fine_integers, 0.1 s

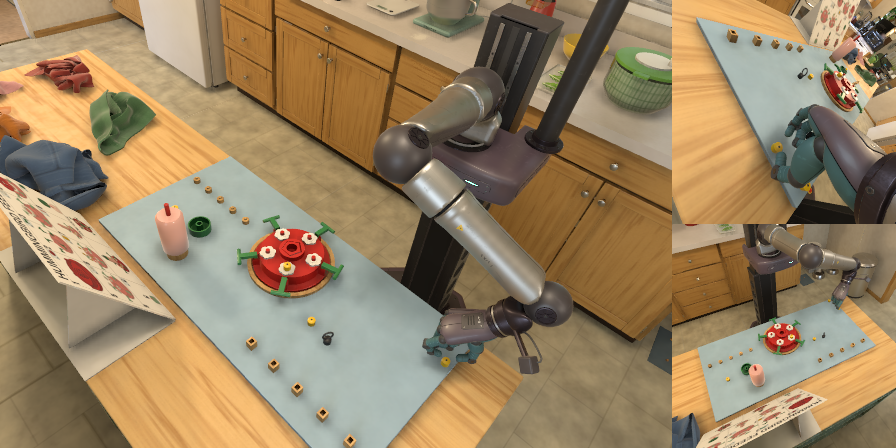R 452 254 34, 0 -1 -100, 50 -87 1, 15, tips 17 26 107, 17 68 107, 6 43 74, -10 40 66, -21 39 60. Base. Camera 987 322 843, -58 -41 -71, -64 76 9
45190,25407,3370,30283,8024,-2,1501,1719,2583,10676,1734,6835,10749,600,4334,7422,-967,4028,6584,-2127,3875,5983,0,0,0

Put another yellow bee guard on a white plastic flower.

45249,25481,2814,30356,8163,-11,1497,1711,2566,10676,1734,6832,10742,576,4348,7442,-968,4031,6590,-2107,3876,5993,0,1,0
